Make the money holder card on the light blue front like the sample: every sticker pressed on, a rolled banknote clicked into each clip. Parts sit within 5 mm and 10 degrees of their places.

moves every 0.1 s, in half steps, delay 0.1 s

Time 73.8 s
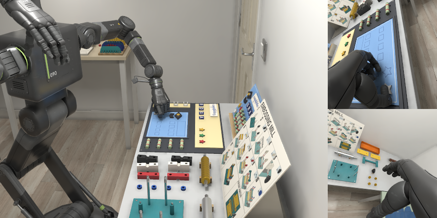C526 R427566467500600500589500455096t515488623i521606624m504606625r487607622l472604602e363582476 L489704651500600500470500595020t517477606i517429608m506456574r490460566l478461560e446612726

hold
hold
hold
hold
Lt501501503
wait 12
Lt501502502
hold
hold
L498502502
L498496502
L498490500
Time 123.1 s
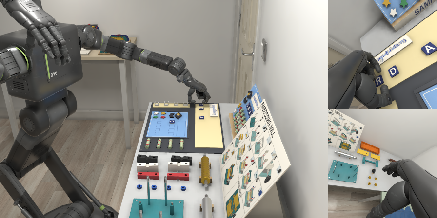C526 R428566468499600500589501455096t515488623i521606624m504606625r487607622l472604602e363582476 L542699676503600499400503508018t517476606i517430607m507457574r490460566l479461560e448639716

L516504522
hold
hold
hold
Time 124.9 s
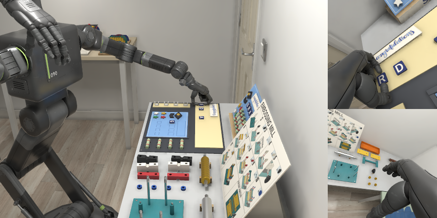C526 R428566468499600500589501455096t515488623i521606624m504606625r487607622l472604602e363582476 L544704678504600500400504508012t517472606i518434607m507457574r490460566l479461560e448642714

Lt499504500
Li500505500
Lt500499499i500502499
Lt501496499i501503498m500500498r500500498l500499498
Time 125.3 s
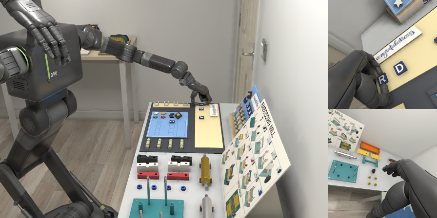C526 R428566468499600500589501455096t515488623i521606624m504606625r487607622l472604602e363582476 L544704678505600500400505508013t517475606i518437608m507457574r490460566l479461560e448642714

Lt501495499m500500497r500500497l500500498
Lt500496499i500504498l500500497
Lt500496499i500505498m500500497r500500497l500500498
Lt500496499i501506498l500499498
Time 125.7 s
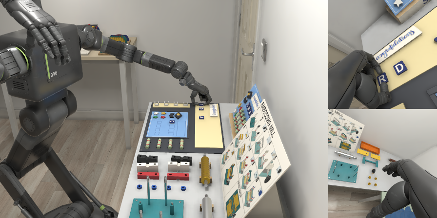C526 R428566468499600500589501455096t515488623i521606624m504606625r487607622l472604602e363582476 L544704678504600500400504509010t517471606i518436608m507457571r490460563l479461557e448642714

Lt500495498i501507497m500500497r500499498l500499498
hold
Lt501494497i502508496m500499498r500499498l500499498
hold
L500498500t501493497i502510496m500499498r500499498l500499498
L500494500
L500488500t500492496i501511495m500500498r499499498
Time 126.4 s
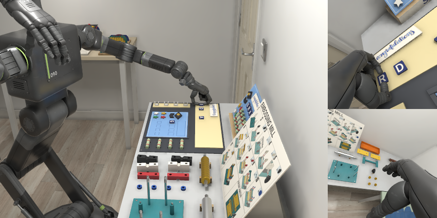C526 R428566468499600500589501455096t515488623i521606624m504606625r487607622l472604602e363582476 L544704679504600500400504508010t518471606i518436608m507456567r490459560l478459554e448641714

L498480498
L493476491t500490495i502512494m500500498r499499498l500500499
L486476480
L473474465500500502500e497488510
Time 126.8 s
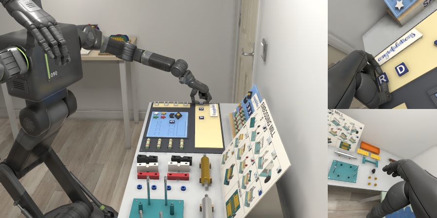C526 R428566468499600500589501455096t515488623i521606624m504606625r487607622l472604602e363582476 L544701678505600500400504508010t518471607i518437608m507456565r490458558l478459553e448640715

L461474448e495492508
L447482430e494502503
L436490415500500502500
L431498406
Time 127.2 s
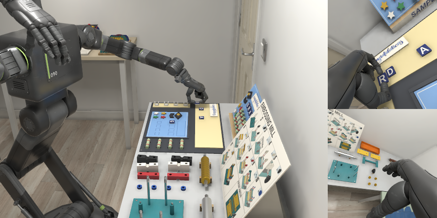C526 R428566468499600500589501455096t515488623i521606624m504606625r487607622l472604602e363582476 L535697666504600500400504508010t518471607i518437608m507455564r489457557l478459552e446640716

L431498406500500504500
L431500406
L431500406500500504500
L433504409
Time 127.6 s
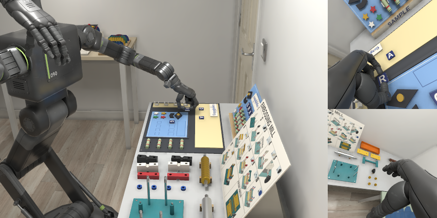C526 R428566468499600500589501455096t515488623i521606624m504606625r487607622l472604602e363582476 L521697648502600500400502508010t518471607i518437608m507455564r489457557l478459552e446649711

L435508411
L442516420500500502500
L453518433
L465518454500500502500
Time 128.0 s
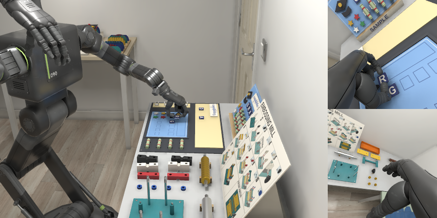C526 R428566467499600500589501455096t515488623i521606624m504606625r487607622l472604602e363582476 L510698633501600500400501508010t518471607i518437608m507455564r489457557l478459552e445657703

L477514471
hold
L496502496
hold
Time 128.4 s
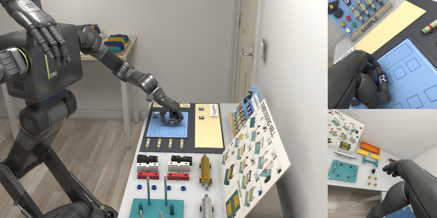C526 R428566467499600500589501455096t515488623i521606624m504606625r487607622l472604602e363582476 L505701626500600500400500508010t518471607i518437608m507455564r489457557l478459552e445661698

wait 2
L502504502500502502500
L502510502
L502512502e502496504
L500512502
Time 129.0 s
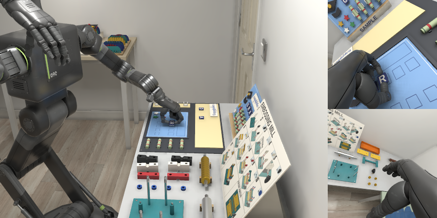C526 R428566467499600500589501455096t515488623i521606624m504606625r487607622l472604602e363582476 L505702625500600500400500509010t518471607i518437608m507455564r489457557l478459552e445661698

L500508502
L498506500
L498504500
L500504500t500492497i501509496m500500499r500500499l500500499
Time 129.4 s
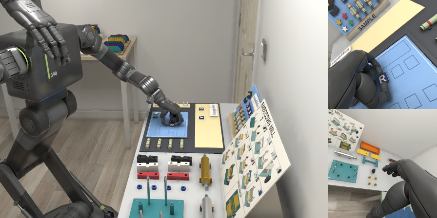C526 R428566467499600500589501455096t515488623i521606624m504606625r487607622l472604602e363582476 L505704626500600500400499509010t518471607i518437608m507455564r489457557l478459552e444661698

Lt500497499i500503499
Lt500501500i500499500m500500501r500500501l500500501
Li500498500m500500501r500500501l500500501
L500502502t500503500i500497500
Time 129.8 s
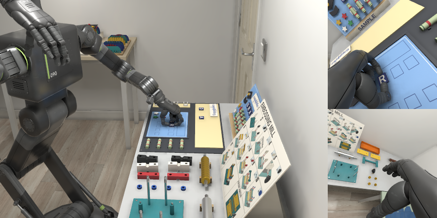C526 R427566467500600500589501455096t515488623i521606624m504606625r487607622l472604602e363582476 L505704625500600500400500509010t518471607i518437608m507455563r490457557l478459551e444661698

Lt500503501
Lt499506500i499494500m500500501r500500501l501501501
Lt499503499i499496500m500501505r500500502l501501503
Lm500500506r501503504
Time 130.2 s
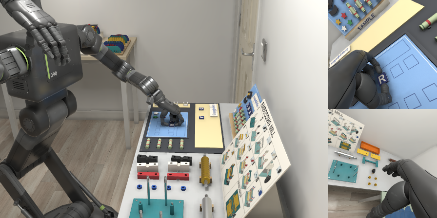C526 R428566467499600500589501455096t515488623i521606624m504606625r487607622l472604602e363582476 L505705626499600500400499509018t517476607i517432608m507456565r490457558l478459553e444661698

Lm500500506r500502504l500500503
Lt500499500m500500505r500501503l500500503
L500492502m500501504r500500502l500500502
L502484500r500500502
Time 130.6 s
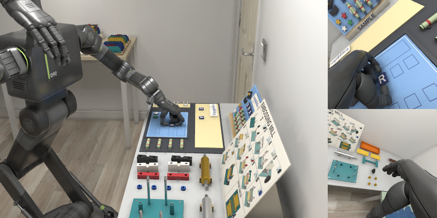C526 R428566467499600500589501455096t515488623i521606624m504606625r487607622l472604602e363582476 L505705626499600500400499509019t517477606i517430608m507456571r490460562l478460556e444661698

L510482499r500500502l501500501
L520488498r500500502
L528496499r500500502
L528502497l500501501
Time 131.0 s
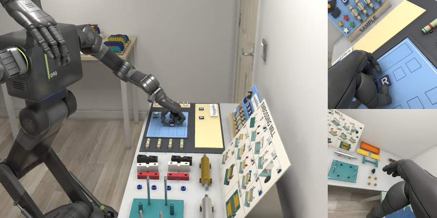C526 R427566467500600500589501455096t515488623i521606624m504606625r487607622l472604602e363582476 L508702625499600500400499509017t517476607i517430608m507457574r490460565l478460558e446661697

L520506498
L508512501
L502512502l501500501
L498512502l501500501
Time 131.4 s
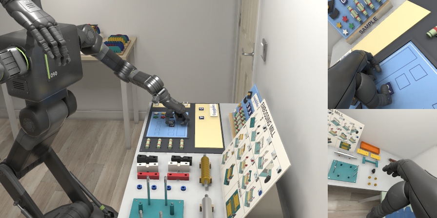C526 R428566467499600500589501455096t515488623i521606624m504606625r487607622l472604602e363582476 L511704625499600500400499509017t517476607i517430608m507457574r490460566l478461559e447661696

L498510502
hold
Lt501501501
Lt501502502
hold
L500504502
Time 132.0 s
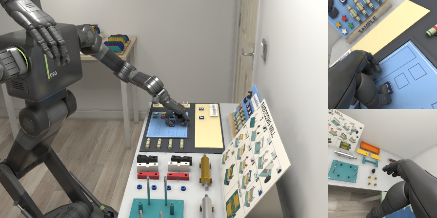C526 R427566467500600500589500455096t515488623i521606624m504606625r487607622l472604602e363582476 L511704625499600500400499509017t516476605i517430608m507457574r490460566l479461559e447661696

L500498502
L500490502
L500486502t501502502
L506480505t500501501
L515476510500500498500t500500499
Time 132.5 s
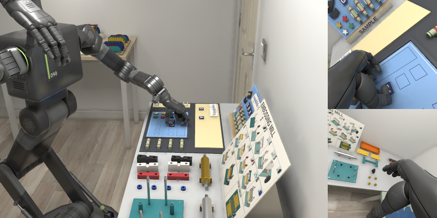C526 R428566467499600500589501455096t515488623i521606624m504606625r487607622l472604602e363582476 L511703625499600500400499509018t517477607i517430608m507457574r490460566l479461559e448661696

L536474522
L557472534500500498500t500499499
L574478544498500498500
L587488549498500496500
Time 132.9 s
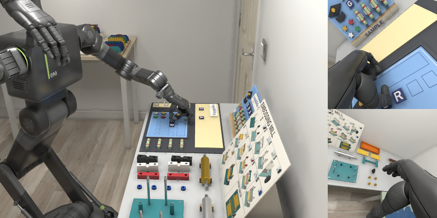C526 R427566467500600500589501455096t515488623i521606624m504606625r487607622l472604602e363582476 L517698629500600501400500509018t517477606i517430608m507457574r490460566l479461559e450658697

L587502551498498496500
L585510551500498496500
L568512543500498496500e516486498
L549510529500500496500
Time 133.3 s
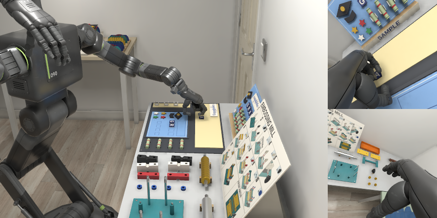C526 R428566467499600500589501455096t515488623i521606624m504606625r487607622l472604602e363582476 L534698638502600500400502508018t517476606i517430608m507457574r490460566l479461559e454654698

L528506517
L511504507
hold
hold
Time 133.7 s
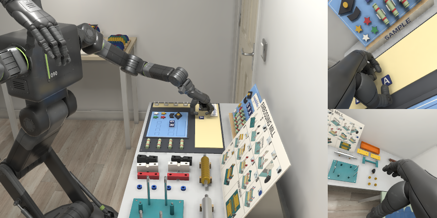C526 R428566467499600500589501455096t515488623i521606624m504606625r487607622l472604602e363582476 L541700642503600500400503508018t517476606i517430608m507457574r490460566l479461559e456653697

hold
L498506500
L498514500498500498500
L498518502
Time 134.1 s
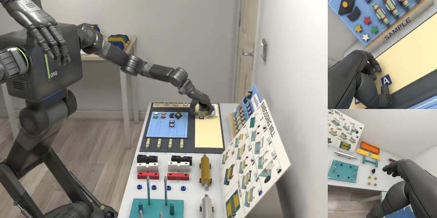C526 R428566467499600500589501455096t515488623i521606624m504606625r487607622l472604602e363582476 L541701642504600500400504508018t517476606i517430608m507457574r490460566l479461559e456653697

L500516502
L500510502
L500506500
hold
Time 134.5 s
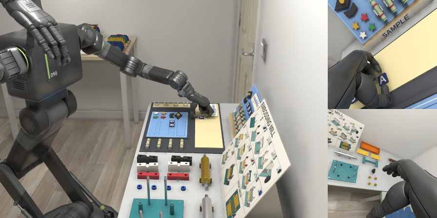C526 R428566467499600500589501455096t515488623i521606624m504606625r487607622l472604602e363582476 L541704642505600499400505508018t517476606i517430608m507457574r490460566l479461559e455655697

L500500500
hold
Lt500495500i501505500
hold
Li501505500
Lt500498500i500505500
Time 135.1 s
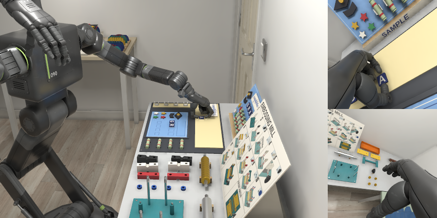C526 R428566467499600500589501455096t515488623i521606624m504606625r487607622l472604602e363582476 L541704642505600499400505508012t517473607i518434608m507457574r490460566l479461559e455655697

Lt500501500i500505500
Lt500503500i500503500
Lt500498499i501504498r500500499l500500499
L498500502m500500498r500500498l500500498
Lt500495499i501505498m500500497r500500497
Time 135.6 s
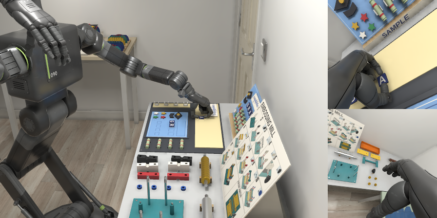C526 R428566467499600500589501455096t515488623i521606624m504606625r487607622l472604602e363582476 L542704642505600499400505508011t517473607i518438608m507457574r490460566l479461559e455655697

Lt500496498r500500497l500500498
Lt500496498i501507497m500500497l500499498
Lt500495498r500499498l500499498
Li501508496m500500497r500499498l500499498
Lt500494497i501509496r500499498l500500498
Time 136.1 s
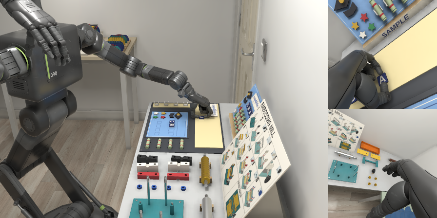C526 R428566467499600500589501455096t515488623i521606624m504606625r487607622l472604602e363582476 L541704642505600499400505508009t517471607i518437609m507457569r490459561l478460555e455655697

L500496502
L500494502t501493496i502510495m500499498r500499498l501500498
L500486502
L498480500t500491496i502511494m500499498r500499498
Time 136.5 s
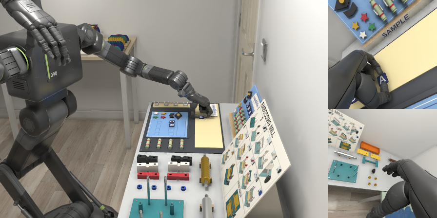C526 R428566467499600500589501455096t515488623i521606624m504606625r487607622l472604602e363582476 L541703642504600499400504508010t518471607i518437609m507456567r490458560l479460554e455655697

L491476493
L478476484t500490495i502512494m500499498r500499498l500499499
L459474470500500502500
L440474458
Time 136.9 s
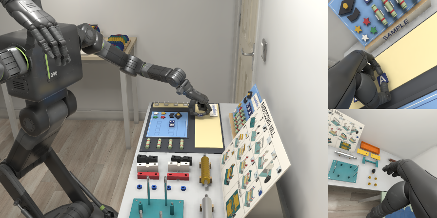C526 R428566467499600500589501455096t515488623i521606624m504606625r487607622l472604602e363582476 L537699640504600499400504508010t518471607i518437608m507455564r490457557l479459552e454654698

L423482446502500504500
L412492439i502513494m500500499r499500499l500500499
L406502434500500504500
L406510434500500504500e484530478
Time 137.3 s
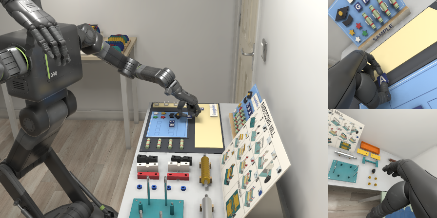C526 R428566467499600500589501455096t515488623i521606624m504606625r487607622l472604602e363582476 L521696628503600500400503508010t518471607i518437609m507455564r490457557l478458551e451658696

L418516441
L429518448500500504500
L448518462
L466514476
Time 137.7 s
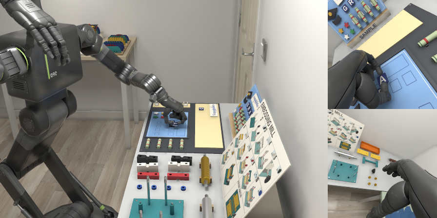C526 R428566467499600500589501455096t515488623i521606624m504606625r487607622l472604602e363582476 L508699618501600500400501508010t518471607i518437609m507455563r490457556l478458551e449663692

L483508490
hold
hold
hold
L502506500502504502500
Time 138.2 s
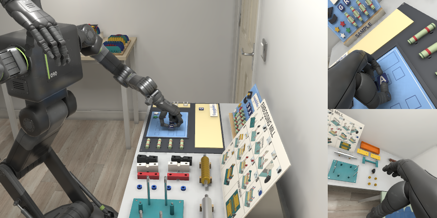C526 R428566467499600500589501455096t515488623i521606624m504606625r487607622l472604602e363582476 L504701616500600500400500508010t518471607i518437609m507455563r490457556l478458551e447665690

L502512500502506502500
L502514502
L500512502
L500508502
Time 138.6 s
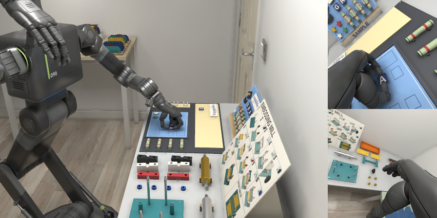C526 R428566467499600500589501455096t515488623i521606624m504606625r487607622l472604602e363582476 L505704616499600501401499510010t518471607i518437609m507455563r490457556l478458551e447665690

L498506500
L500504502
L500504502t500492496i502509495
L500504502t500497499i501503499
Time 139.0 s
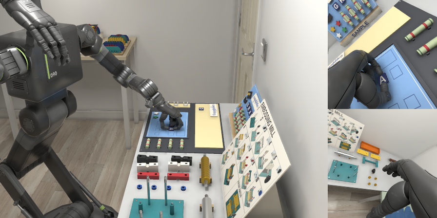C526 R427566467500600500589501455096t515488623i521606624m504606625r487607622l472604602e363582476 L505704616500600500401500511010t518471607i518437609m507455563r490457556l478458551e447665690

Lt500501500i500499500
Lt500502500
Lt499503500i499497500
Lt499503500i499497500
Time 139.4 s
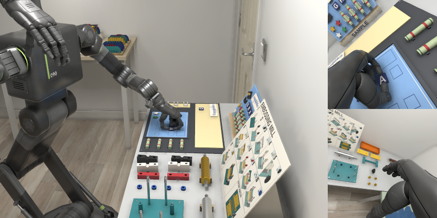C526 R428566467499600500589501455096t515488623i521606624m504606625r487607622l472604602e363582476 L505705616499600500401499510013t518473607i518436608m507455563r490457556l478458551e447665690

Lt499505500i499492500m500501502r500501501l500501501
Lt500503500i499494500m500501505r500502504l500501504
Lt500501499i499495499m500502507r500501504l500501503
Li500498499m500501507r501503504l501501506
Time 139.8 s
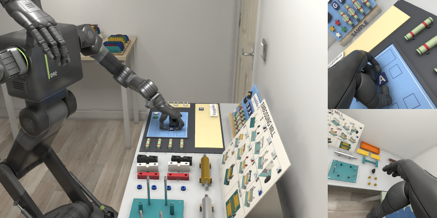C526 R427566467499600500589501455096t515488623i521606624m504606625r487607622l472604602e363582476 L505705616499600500401499511019t517477607i517429608m507456567r490459559l478460553e447665690

Li500500499m499500506r500501505l501501504
L500492502i500501500l501501504
L502484500r500499503
L510482501i500501500m500500501r500500502
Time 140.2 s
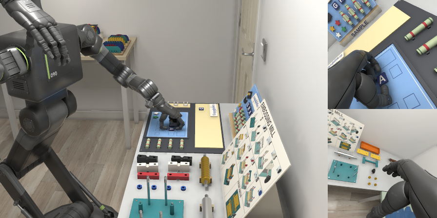C526 R428566467499600500589501455096t515488623i521606624m504606625r487607622l472604602e363582476 L505704616499600500401499510019t517477606i517429607m506456573r490460564l479461558e447665690

L518488500i500501500l500500501
L526496499r500500501
L528502497
L520506498
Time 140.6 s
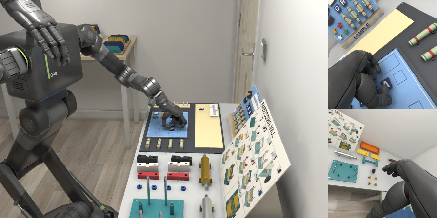C526 R428566467499600500589501455096t515488623i521606624m504606625r487607622l472604602e363582476 L509703615499600500401499511018t517476606i517430607m506457574r490460566l478461560e449665688

L510510501
L502510502
L500512502
hold
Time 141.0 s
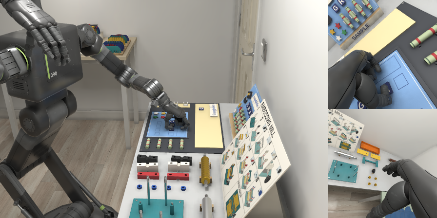C526 R428566467499600500589501455096t515488623i521606624m504606625r487607622l472604602e363582476 L510704615499600500401499511018t517476606i517430607m506457574r490460566l478461560e449665688

hold
L500508502
Lt501500502
hold
L500504504t501501502
L500498502t501501502
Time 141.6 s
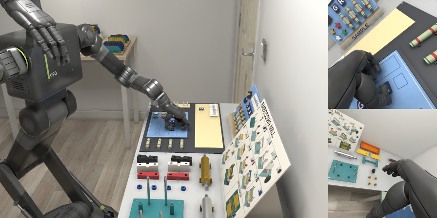C526 R427566467500600500589500455096t515488623i521606624m504606625r487607622l472604602e363582476 L510704615499600500401499511017t516476605i517430607m506457574r490460566l478461560e449665688

L500492502t501501502
L500486502
L503480508
L510476517t500500499
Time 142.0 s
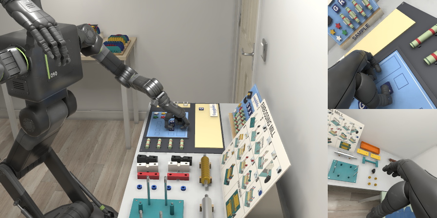C526 R428566467499600500589501455096t515488623i521606624m504606625r487607622l472604602e363582476 L510703615499600500401499511018t517477607i517430607m506457574r490460566l478461560e450664688

L524474539500500498500e509474531
L538472560e509462547
L552476582500500498500
L559488592498498498500t499500500
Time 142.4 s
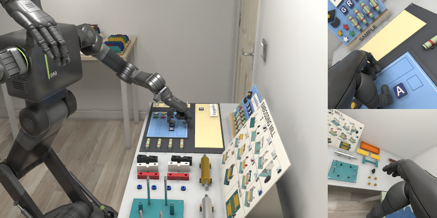C526 R428566467499600500589501455096t515488623i521606624m504606625r487607622l472604602e363582476 L515698622500600501401500511018t518477607i517430607m506457574r490460566l478461560e451660693

L562496599
L562498601500498496500
L562498599500498496500
L562504597
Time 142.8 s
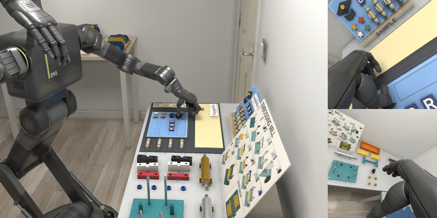C526 R428566468499600500589501455096t515488623i521606624m504606625r487607622l472604602e363582476 L528697643502600500400502509018t517477607i517430607m506457574r490460566l478461560e450650706

L561508595500498498500
L557510590
L547510575500500496500
L533508554
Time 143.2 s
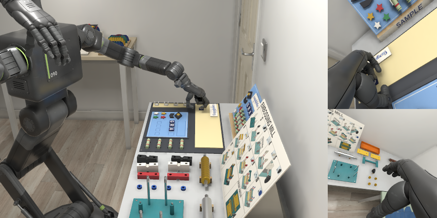C526 R428566468499600500589501455096t515488623i521606624m504606625r487607622l472604602e363582476 L540699661503600500400503509018t517477607i517430607m506457574r490460566l478461560e450645710

L517506530
hold
L502498502500498500500
hold
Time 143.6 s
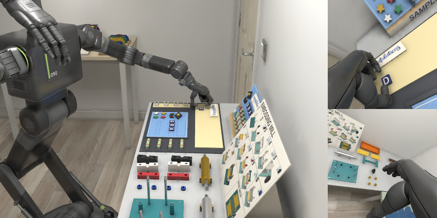C526 R428566468499600500589501455096t515488623i521606624m504606625r487607622l472604602e363582476 L543700667504600500400504509018t517477607i517430607m506457574r490460566l478461560e450644710

hold
L498508500
L498516500498500498500
L498520500
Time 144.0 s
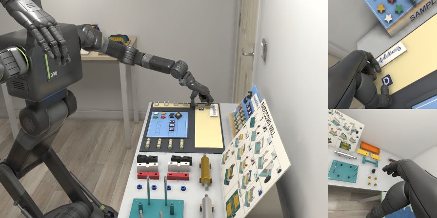C526 R428566468499600500589501455096t515488623i521606624m504606625r487607622l472604602e363582476 L543701667504600500400504508018t517477607i517430607m506457574r490460566l478461560e450645710

L500516500
L500512500
hold
L500502500
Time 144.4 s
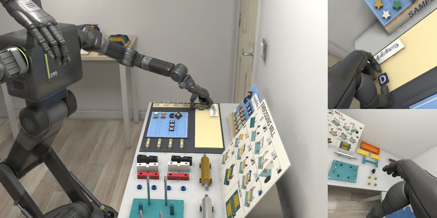C526 R428566468499600500589501455096t515488623i521606624m504606625r487607622l472604602e363582476 L543704667505600499400505508018t517477607i517430607m506457574r490460566l478461560e449646709

hold
Lt501495500i501505500
hold
hold
